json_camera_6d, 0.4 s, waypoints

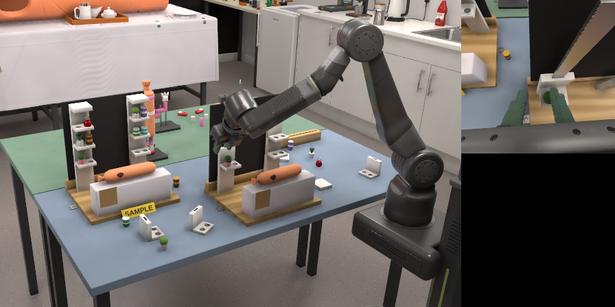R -25 -18 1673, -25 52 82, 85 -29 44, 35. Base. Camera 1607, 3 -92 -40
{"arm": {"position": [-0.025, -0.018, 1.673], "rotation": [-0.463, -0.806, 0.368, 0.850, -0.287, 0.442], "gripper": 0.035}, "base": [0.000, 0.000, 0.000]}

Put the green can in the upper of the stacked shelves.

{"arm": {"position": [-0.150, 0.060, 1.626], "rotation": [-0.620, -0.740, 0.261, 0.685, -0.348, 0.640], "gripper": 0.035}, "base": [0.000, 0.000, 0.000]}
